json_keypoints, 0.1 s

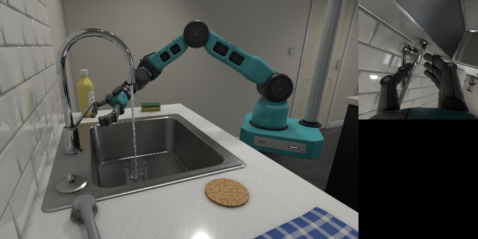R 475 -538 995, 86 -18 -47, -4 91 -41, 21, tips 0 -18 121, 19 17 123, 0 17 123, -19 17 123. Camera 1014 -18 1226, -88 -36 -32, -39 92 2
{"arm": {"points": [371.3, -516.3, 1051.4, 475.6, -556.5, 1003.3, 474.1, -519.4, 986.4], "thumb": [0.0, -18.2, 121.3], "index": [19.3, 17.1, 122.9], "middle": [0.0, 17.4, 123.1], "ring": [-19.3, 17.3, 122.9]}}

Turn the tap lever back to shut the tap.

{"arm": {"points": [381.4, -512.5, 1052.4, 485.7, -553.0, 1004.4, 484.2, -515.3, 987.2], "thumb": [0.0, -18.6, 121.4], "index": [19.3, 17.4, 123.0], "middle": [0.0, 17.3, 123.3], "ring": [-19.3, 17.2, 123.1]}}
